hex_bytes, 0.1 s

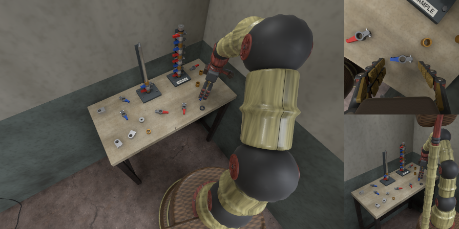R 187 723 602, -10 99 3, 34 0 94, 85. Base. Camera 1502, 0 85 52, 100 0 0

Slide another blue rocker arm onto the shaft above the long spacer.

7F87FD8298008008005BC800800800
